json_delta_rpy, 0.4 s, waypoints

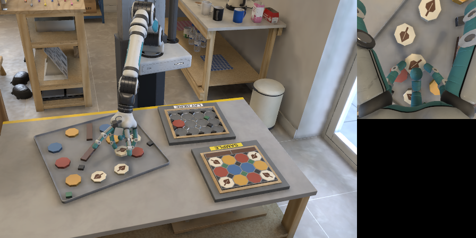R 711 -389 57, 31 -26 -91, -95 1 -32, 96, tips 0 -119 127, 111 -36 130, 13 26 148, 12 -17 93, -30 -14 149. Base. Camera 1755 -687 969, -72 38 -58, 43 90 6

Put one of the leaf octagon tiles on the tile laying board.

{"arm": {"position": {"x": -19.1, "y": 148.7, "z": 20.9}, "rotation": {"roll": 0.3, "pitch": -0.1, "yaw": 12.2}, "grip": 0.51, "thumb": {"thumb_x": 0.0, "thumb_y": 0.3, "thumb_z": 0.2}, "index": {"index_x": 0.3, "index_y": -0.1, "index_z": -0.3}, "middle": {"middle_x": -9.5, "middle_y": -11.4, "middle_z": -6.0}, "ring": {"ring_x": -0.1, "ring_y": 0.1, "ring_z": 0.0}, "little": {"little_x": 11.1, "little_y": 7.8, "little_z": -4.5}}}
